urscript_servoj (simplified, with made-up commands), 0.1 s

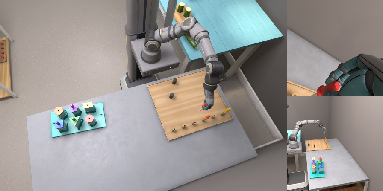R joints -68 49 -87 79 41 58 12, 577 105 1071, 1 0 -100, 93 -38 1, 8, tips 13 29 104, 21 49 105, 5 49 105. Torso joints 516. Base. Camera 802 -363 1988, -38 17 -91, 33 94 4
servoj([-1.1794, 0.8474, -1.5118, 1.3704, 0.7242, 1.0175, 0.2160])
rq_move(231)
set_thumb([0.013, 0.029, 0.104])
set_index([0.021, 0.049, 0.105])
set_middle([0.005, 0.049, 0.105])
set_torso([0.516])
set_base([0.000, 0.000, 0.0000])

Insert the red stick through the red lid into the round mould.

servoj([-1.2006, 0.7789, -1.5967, 1.5112, 0.7119, 0.9811, 0.1205])
rq_move(255)
set_thumb([0.015, 0.043, 0.099])
set_index([0.019, 0.042, 0.102])
set_middle([0.005, 0.043, 0.102])
set_base([0.000, 0.000, -0.0001])
